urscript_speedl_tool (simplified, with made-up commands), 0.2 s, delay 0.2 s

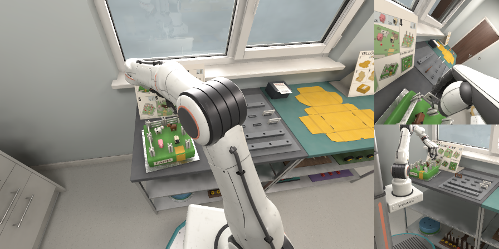R -30 567 556, 12 99 -12, 96 -8 27, 0, tips 22 54 176, 34 74 178, 9 74 178, -14 61 80, -31 59 72. Base. Camera 744, 0 76 65, 100 0 0

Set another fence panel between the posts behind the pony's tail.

speedl(in_tool([0.013, -0.004, 0.023, 0.00, 0.00, 0.00]), a=5)
rq_move(255)
set_thumb([0.000, 0.000, 0.000])
set_index([0.000, 0.000, 0.000])
set_middle([0.000, 0.000, 0.000])
set_ring([0.000, 0.000, 0.000])
set_little([0.000, 0.000, 0.000])
set_base([0.000, 0.000, 0.00])
